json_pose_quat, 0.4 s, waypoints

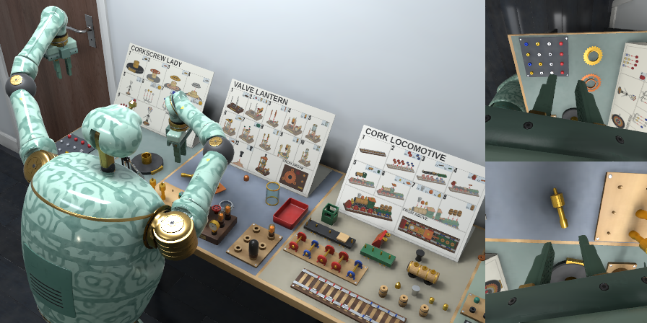R 559 93 95, -1 1 -100, -97 -26 0, 36. L 516 580 284, -1 0 -100, 97 -26 -1, 28. Base. Camera -683 -953 1299, 67 43 -60, 55 -84 2
{"right": {"position": [0.559, 0.093, 0.095], "rotation": [0.001, -0.793, 0.609, 0.005], "gripper": 0.036}, "left": {"position": [0.516, 0.580, 0.284], "rotation": [0.005, -0.794, -0.608, 0.003], "gripper": 0.028}, "base": [0.000, 0.000, 0.000]}

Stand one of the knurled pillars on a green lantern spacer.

{"right": {"position": [0.558, 0.093, 0.077], "rotation": [-0.001, -0.793, 0.609, -0.001]}, "left": {"position": [0.516, 0.579, 0.284]}}
